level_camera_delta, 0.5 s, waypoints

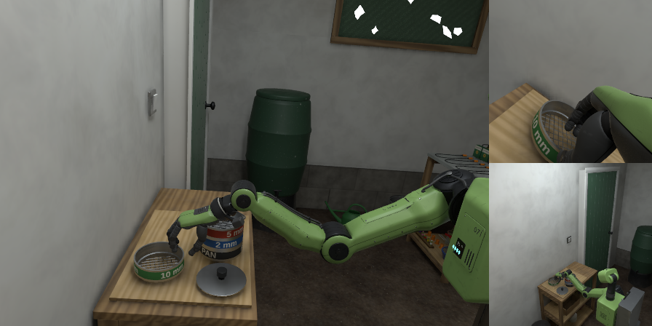R -126 538 786, -26 97 0, -97 -26 -2, 30, tips 15 24 125, 21 69 125, 4 69 125, -13 70 121. Base. Camera 622, 2 34 94, 100 -7 0

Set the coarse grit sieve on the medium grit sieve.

R500525499500500500487t500508500i500494500m500492500r500493500 B500500500
